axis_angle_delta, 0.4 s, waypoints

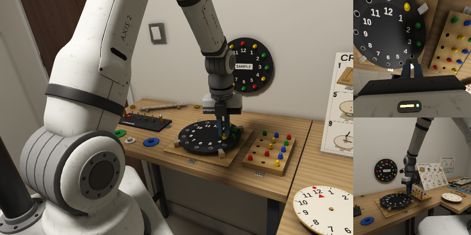R 475 225 79, 0 0 -100, 72 -70 0, 9. Base. Camera 84 -344 475, 35 83 -43, 89 -44 -13

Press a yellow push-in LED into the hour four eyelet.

position: 0.0 0.1 -0.4; rotation: 0.95 -0.26 0.16 0.1; gripper: 0.0
